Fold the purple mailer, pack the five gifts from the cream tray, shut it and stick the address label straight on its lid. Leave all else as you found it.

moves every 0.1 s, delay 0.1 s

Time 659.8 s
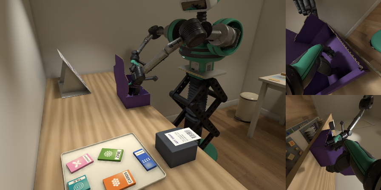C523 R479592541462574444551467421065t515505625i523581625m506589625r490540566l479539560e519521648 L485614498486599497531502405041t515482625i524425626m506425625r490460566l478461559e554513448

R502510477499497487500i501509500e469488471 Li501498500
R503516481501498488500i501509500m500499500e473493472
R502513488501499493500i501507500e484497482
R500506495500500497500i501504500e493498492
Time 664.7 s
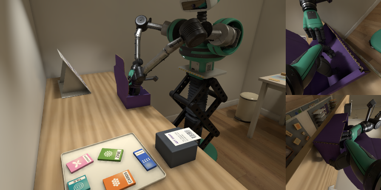C523 R471609528435571473538500407018t514530623i523565624m506561623r490542558l479541552e497506613 L486614498486599497530501405042t515482624i524425625m506425625r490460566l478461559e554513448

Rt504524492i499490498
R498502500t505526491i499490497m500489495
R499502500498498499500 Li501494501
R499502501497497499500t505527489i499489496m499488494r500500499
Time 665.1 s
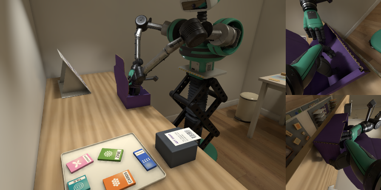C523 R471609528435570470539498408017t514531623i523564625m506561624r490542559l479541553e497507615 L486614497486599497530502405042t515482624i524425626m506425625r490460566l478461559e554513448

R499501501497497498500t505528489l500500499e503509512
R499501501496496498500e502507511
R499500501496496498500t505528489i498487496m499486494 Li501493500
R500500501496496498500t505529488m499486493e504507511
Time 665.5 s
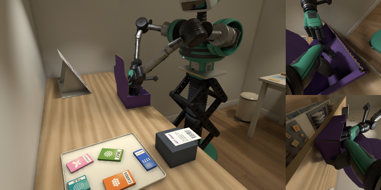C523 R471609529438570465543493410015t514532623i524565625m506561624r490542558l478541553e498510620 L486614497486599497530502405042t515482624i524425626m506425625r490460566l478461559e555513448

R500500501497497499500i498486495m500485493
Rt506529487i498485495m500485492r499501499
Rt506529486i498485494m500484491l500500499
R501500499500499499500t506532485i498483494m498481490
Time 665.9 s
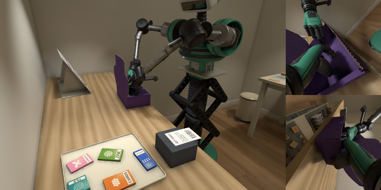C523 R470609530439570462545491411011t515535622i523561624m506559623r490543557l478541552e499512621 L486614498486599497530502405042t515482624i524425625m506425625r490460566l478461559e554513448

Rt505533485r500500499 Li501493502
Rt505533484m497483491
Rt505532484i498488495m496484492
Rt505533483
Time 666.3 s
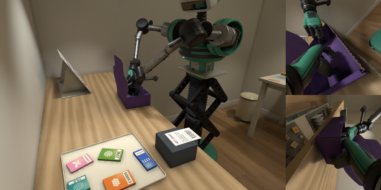C523 R470609530440570462546491412003t514537622i522556623m504555622r490543557l478541552e499511621 L486614498486599497530502405041t515482624i524426625m506425625r490460566l478461559e554513448

R501500498499500500500l500501499
Rt507534483r500501499 Li502491501
R500502499
R500504499e497499493
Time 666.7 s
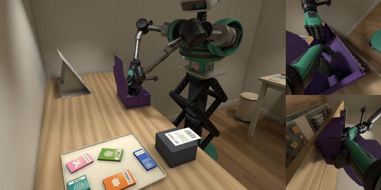C523 R471609530440570461546491412003t514537622i521555623m503555623r490543556l478542551e499512621 L486614497486599497530502405041t515482624i524426626m506425625r490460566l478461559e555513448

R499506499e495496488
R499508499e495498488 Li501491501
R499509500e496501491
Re498502496
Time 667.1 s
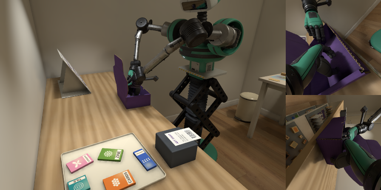C523 R471609530439569461546490412003t512537622i521555623m503555623r490543556l478542551e498510618 L486614497486599497530501405041t515482624i523426626m506425625r490460566l478461559e554513448

Rt508534481m502485492 Li502490500
hold
hold
Rt506530485i499489495m497487493 Li502491501
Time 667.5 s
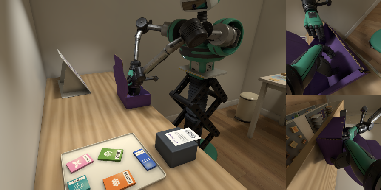C523 R470609530439569461546490412003t513538622i522556623m509556623r490543556l478542551e498510618 L486614497486599497530501405042t515482624i523425625m506425625r490460566l478461559e554513448

R500509499t502513495i500495498m498494497
R500510499t500499500i499500500m499500500
R499510500i500501500m500501500 Li502491502
Rt501500500i500502500m500501500
Ri500501500
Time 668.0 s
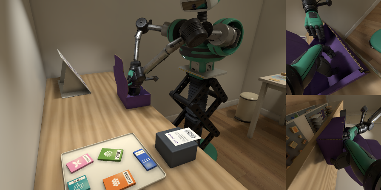C523 R471610530440569461546490412008t511534622i522557623m508557624r490544555l478542550e498510618 L486614497486599497530501405042t515482624i524425625m506425625r490460566l478461559e554513448

hold
Rt504497502i502505503m498504502r500496511l501497509
Rt504500501i502505502m498501501
Rt504506499i501501500m498497499r500498508l501498506
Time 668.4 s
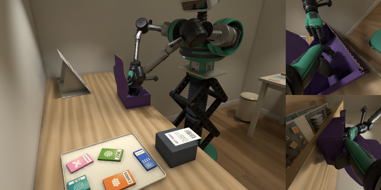C523 R471610530440569460546490412013t514532624i523561625m507560625r490540559l478539557e498510618 L486614497486599497530501405042t515482624i524425626m506425625r490460566l478461559e554513448

Rt501501500i501498500m500498500r500501507l501500503 L501506500
R498508499t500500501i500497501m500497501 L501495500
R498506499t500497501m500502501 L502480500
R498505500i500495500 L501461498i500501499
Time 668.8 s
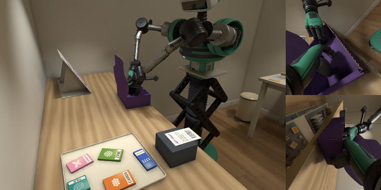C523 R471610530440569460546489412010t515533624i524559626m506557625r490540561l479539559e498510618 L487612498487599497530501405046t515482624i525417627m506425625r490460566l478461559e555509448

R498504500i500494500 L503452495499499500500i499507499
R499503500i500494500 L506452493501498500500i499508499
R498502500t500508498i499496498m500496498r500500503l500500499 L508456490502496500500
R498502500t501516495i498492496m500492497r500501500l500500497 L512464485503493500500t500500501i499502500
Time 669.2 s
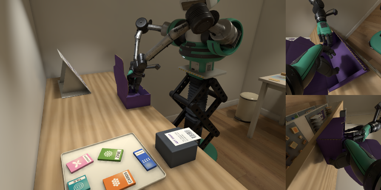C523 R471609530440570460546490412011t515532624i524556627m506560625r490540563l479539560e498510619 L489592495486599497532501405043t515482624i524424626m506425625r490460566l478461559e563494445

Rt502522492i497489494m500489495r500500497l501500497 L517472479505490501500
R499502500r500500497 L522480474506487502500
Rr500501497l501501497 L525485471507484502500
Rm499493497r500501497 L527488470508483502500e549501471
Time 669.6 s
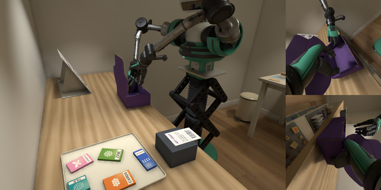C523 R471610530440570461546490412004t515536623i523555625m507555624r490541561l479539556e498510618 L498580484483598502550511414042t515482625i524425626m506425625r490460566l478461559e580487435

Rl500500498 L527489470508483502500e556513468
Rr500501497l500500498 L527489470507483502500e561524469
L527489470507483502500e564531474
L526489469507483502500e566537481
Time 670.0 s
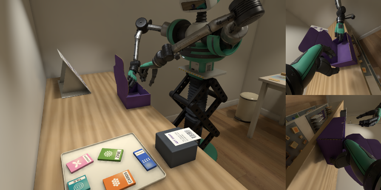C523 R471610530440570461546490412004t515536623i523555625m506555624r490542558l479540554e498510619 L509575473478597508567521429042t515482625i524425626m506425625r490460566l478461559e606496422

Rm499492496r500501499l500501498 L524490471507484502500e563541489
L515494482504490501500e539528496
hold
Rt502516494i499492497m500493497l500501499
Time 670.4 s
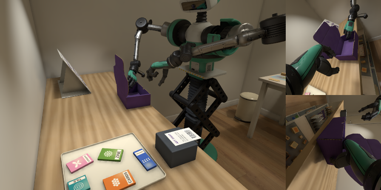C523 R471610530440570461546490412004t515536623i523555625m506555624r490543556l478541552e498510619 L517571464473595512578530445042t515482625i524425626m506425625r490460566l478461559e624508419

Rt502513496i499493498m500495498r499500499
Rt502515495i499492497m500494497
Rt502517494i498491496m499492496
Rt503519493i498490496m499491496 L500500499
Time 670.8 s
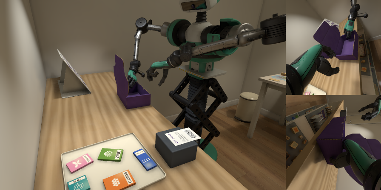C523 R471610530440570461546490412005t515536623i524555625m506556624r490543556l478542551e498510619 L517571464473596512578529444042t515482625i524425626m506425625r490460566l478461559e623508419

hold
hold
B501501501
B504509505
B511522511
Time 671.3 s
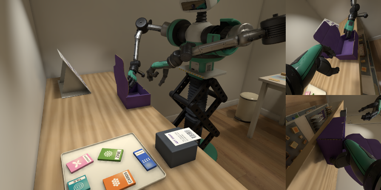C523 R471610529440570461546490412004t515536623i523555625m506556624r489543556l478542551e498510616 L517571463474596512578528444042t515482625i524425626m506425625r490460566l478461559e624508418

L500502495 B517534517
B519540521
Rt503517494i499492497m500492496 B518537520
Rt503519493i498491497m500491496 B513527515
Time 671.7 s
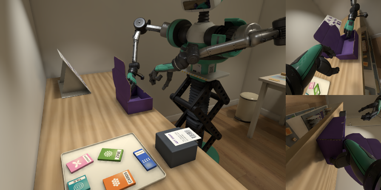C523 R472610505442570458551490414004t515536623i523555625m506555624r489543556l478542551e494510594 L521572442473596511581529449042t515482625i524425626m506425625r490460566l478461559e631508402

B506512507
hold
Rm499491495
hold
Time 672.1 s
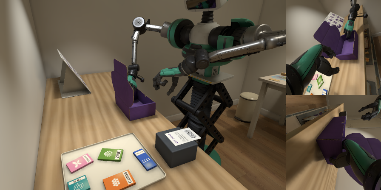C523 R472610499443570457552490415004t515536623i523555626m506556624r489543556l478542551e493510589 L523571436473596510582529450042t515482625i524425626m506425625r490460566l478461559e633508400

hold
hold
hold
hold
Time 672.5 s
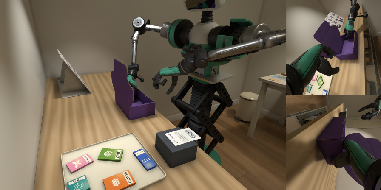C523 R472610498443570457552490415004t515536623i523555625m506555624r489543556l478542551e493510589 L523572435473596510582529450042t515482625i524425626m506425625r490460566l478461559e633508399

hold
hold
R500499499t502515495i499493497m499493497
Rt501505499i500498499m500498499
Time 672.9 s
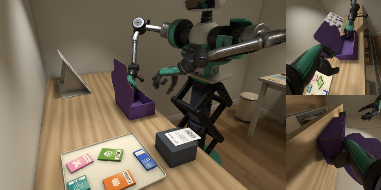C523 R472610498443570457552490415005t515536623i523555626m506556624r489543556l478542551e493510589 L523572436473596510582528450042t515482625i524425626m506425625r490460566l478461559e633508400

R500497500t500499500i500501500m500501500
R500495500i500501500
R501490501t500498500i499502500m500502500
R503484501t500498500i500502500m500502500
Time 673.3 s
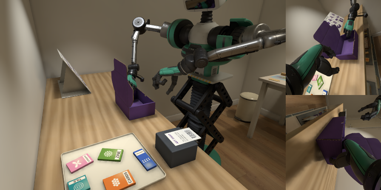C523 R472608498443570457552490415008t515534624i523557626m506557624r489543556l478542551e494509590 L523572436473596510582528450042t515482625i524425626m506425625r490460566l478461559e633508400

R503477501t500495500i500507500m500506500r500499501l500499501
R504471503t500489500i500513500m500512501r500499502
R504467507500501498500t500491500r500498506l501498505
R503465511500502496500i501507500r500499504l501499503
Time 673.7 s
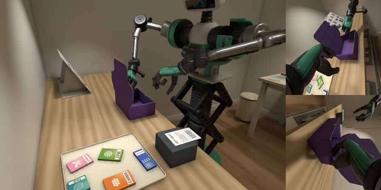C523 R474597499443570457552490415025t515527624i523567626m506567625r490542557l478541552e499503598 L523572436473596510582528450042t515482625i524425626m506425625r490460566l478461559e633508400

R502464518499504494500i501502500r501497505l501499506e523479526
R501465525499505492500r501498504e525458510
R499465532499507489500l501499504e528439491
R496465538499508487500r500500502l500500502e533438487
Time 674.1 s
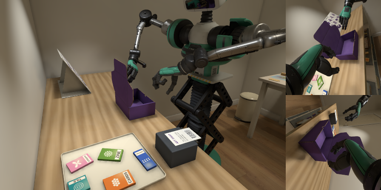C523 R475582508448575459546484413033t515523624i524571626m506570625r491539564l478539558e510486603 L523572436473596510582528450042t515482625i524425626m506425625r490460566l478461559e633508400

R495465540499509486500l500500501e537450493
R497468539499508487500r500501501e536464498
R498480526500505492500e524480499
R499493510r500501501
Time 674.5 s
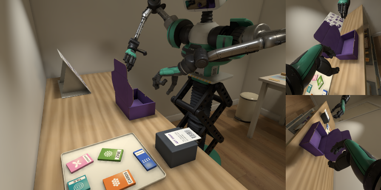C523 R474569525457582462532474409033t515523624i524571626m506571625r491539565l478539560e524471602 L523572436473596510582529450042t515482625i524425626m506425625r490460566l478461559e633508400

R499500501501501499500
hold
hold
R499499500
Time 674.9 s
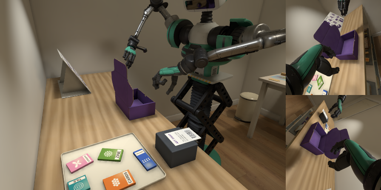C523 R474568525458583463530475408033t515523624i524571626m506571625r491540566l478539560e524470602 L523572436473596510582528450042t515482625i524425626m506425625r490460566l478461559e633508400

R496499498499501501500
R491498495499503502500
R486497492499506503500e496513514
R482495490498507503500e495519519
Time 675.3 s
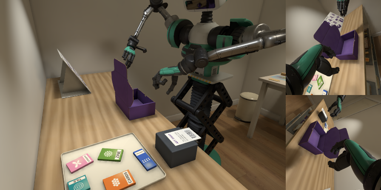C523 R471568524456582464528475407033t515523624i524571626m506571625r491540566l478539560e523473605 L523572436473596510582528450042t515482625i524425626m506425625r490460566l478461559e633508400

R478493490498509504500
R476491490498511504500
R474488490498512503500
R473486492498513501500
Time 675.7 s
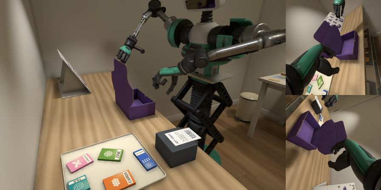C523 R461564520447579469515473405033t515523624i524571626m506571625r491540566l478539560e520485614 L523572436473596510582528450042t515482625i524425626m506425625r490460566l478461559e633508400

R474485496498514499500
R476484500498514497500e497551523
R479483503498514495500e498557521
R483484507498513492500e499557516
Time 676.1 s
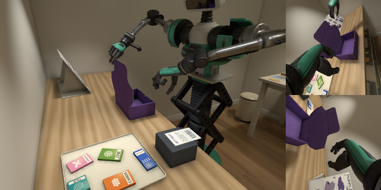C523 R450558519444580478495470405033t515523624i524571626m506571625r491540566l478539560e518504622 L523572436473596510582529450042t515482625i524425626m506425625r490460566l478461559e633508400

R487486511497512490500e500555509
R493490513497509488500e501553505
R499492515498506487500e502553500
R504494517498504485500e503550496
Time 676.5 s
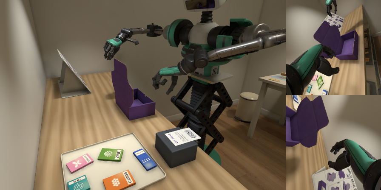C523 R446553524455587482475469408033t515523624i524571626m506571625r491540566l478539560e519528625 L523572436473596510582528450042t515482625i524425626m506425625r490460566l478461559e633508400

R508497517497502485500e504546493
R511498516497500486500e504541491
R512500515497498486500e504537489
R513501514497496488500e504532488
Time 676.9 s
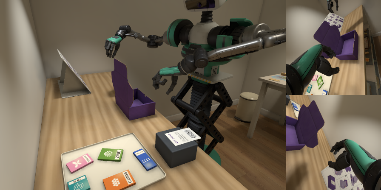C523 R450552531474594479467470410033t515523624i524571626m506571625r491540566l478539560e521547621 L523572436473596510582528450042t515482625i524425626m506425625r490460566l478461559e633508400

R513501512497496490500e504526488
R512502510498496491500e503521490
R509501508498496493500e501514492
R507501505499497495500e501509494
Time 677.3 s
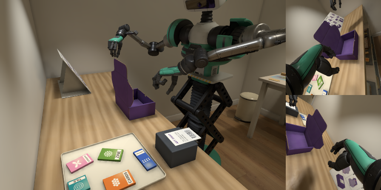C523 R457553536491596472469471410033t515523624i524571626m506571625r491540566l478539560e523557616 L523572436473596510582528450042t515482625i524425626m506425625r490460566l478461559e633508400

Re500504497
R501500501
hold
hold
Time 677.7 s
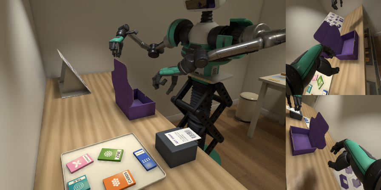C523 R458553537493596472469471409033t515523624i524571626m506571625r491540566l478539560e523558615 L523572436473596510582528450042t515482625i524425626m506425625r490460566l478461559e633508400

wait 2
L499498500500500501500
L495496499500500503500
L491493497499500505500
L487490496498501507500
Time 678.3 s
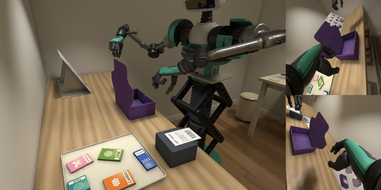C523 R458553537493596472469471409033t515523624i524571626m506571625r491540566l478539560e523558615 L522571435470595510581531450042t515482625i524425626m506425625r490460566l478461559e632508399

L483486494498501510500e497500499
L479483492497500513500e496499499
L475479489496498515500e494500499
L473477485495497517500e493500499
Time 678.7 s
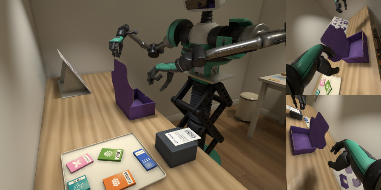C523 R458553537493596472469471409033t515523624i524571626m506571625r491540566l478539560e523558615 L511562431453588505574543449042t515482625i524425626m506425625r490460566l478461559e630508399

L471473481493496518500
L469469476492493519500
L469468471490490520500
L470467465488488519500e491503498
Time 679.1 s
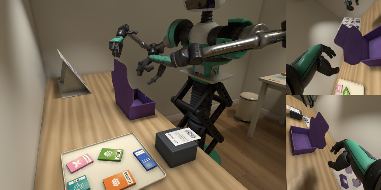C523 R458553537493596472469471409033t515523624i524571626m506571625r491540566l478539560e523558615 L499551422433574492567555450042t515482625i524425626m506425625r490460566l478461559e626508398

L473466458487485518500e490506498
L477469451486481515500e489507498
L482471447485477512500e489506498
L489477443485474507500e489508498
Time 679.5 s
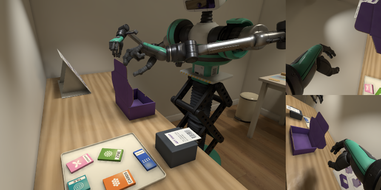C523 R458553537493596472469471409033t515523624i524571626m506571625r491540566l478539560e523558615 L487535398426550456567560456042t515482625i524425626m506425625r490460566l478461559e622510398

L494480442487473502500e488508498
Re500501500 L499486443490474497500e486507499
Re501499500 L503492447492475491500e485506499
L509500453495476486500e484506500
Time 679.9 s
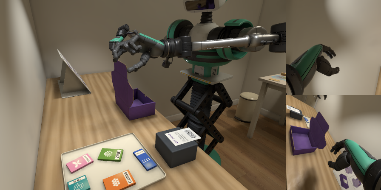C523 R458553537493596472469471409033t515523624i524571626m506571625r491540566l478539560e522558615 L487529375447544427580553473042t515482625i524425626m506425625r490460566l478461559e616513397

L513510461499478481500e484508500
L516518470502482476500e482507501
L520525477506487472500e485509501
L528526477511490471500e489509501
